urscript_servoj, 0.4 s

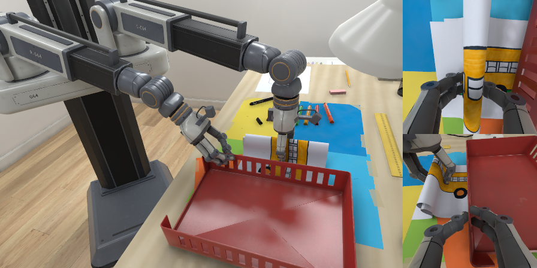R joints -40 75 131 8 -31 80, 583 293 58, 50 50 -71, 71 -71 0, 0, tips 0 -8 145, 12 7 146, -12 8 146. L joints 26 81 210 0 -80 108, 610 448 25, 1 0 -100, 70 -72 0, 13, tips 0 19 143, 12 -12 144, -12 -12 144. Torso joints 600. Camera 1088 67 496, -80 26 -55, 38 92 -12
servoj([-0.6920, 1.3160, 0.131, 0.1331, -0.5327, 1.3947]) # right
rq_move(255) # right
set_thumb([0.000, -0.008, 0.145]) # right
set_index([0.012, 0.007, 0.146]) # right
set_middle([-0.012, 0.008, 0.146]) # right
servoj([0.4600, 1.4116, 0.210, -0.0003, -1.4031, 1.8829]) # left
rq_move(228) # left
set_thumb([0.000, 0.019, 0.143]) # left
set_index([0.012, -0.012, 0.144]) # left
set_middle([-0.012, -0.012, 0.144]) # left
set_torso([0.600])

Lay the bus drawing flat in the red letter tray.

servoj([-0.6917, 1.3160, 0.131, 0.1343, -0.5326, 1.3938]) # right
set_thumb([0.000, 0.001, 0.141]) # right
set_index([0.012, 0.000, 0.143]) # right
set_middle([-0.012, 0.000, 0.143]) # right
servoj([0.4441, 1.4167, 0.213, -0.0002, -1.4085, 1.8990]) # left
set_thumb([0.000, 0.020, 0.145]) # left
set_index([0.012, -0.012, 0.146]) # left
set_middle([-0.012, -0.011, 0.145]) # left
